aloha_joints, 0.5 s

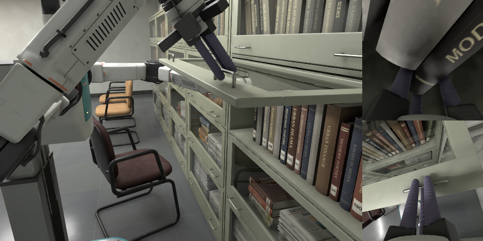R joints 128 96 99 110 50 124 -58, 477 -548 1280, 59 1 -81, 40 -87 28, 14. L joints 88 18 85 77 -24 70 -54, 903 3 1135, 100 0 0, 0 67 -74, 45. Torso joints 740. Camera 274 -1046 1345, 20 93 -30, 98 -22 -2
[1.530, 0.314, 1.482, 1.351, -0.418, 1.222, -0.947, 0.39, 2.239, 1.669, 1.719, 1.923, 0.881, 2.168, -1.016, 0.12, 0.740]

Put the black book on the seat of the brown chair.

[1.547, 0.378, 1.463, 1.529, -0.460, 1.363, -0.984, 0.30, 2.246, 1.661, 1.729, 1.916, 0.874, 2.166, -1.019, 0.00, 0.741]
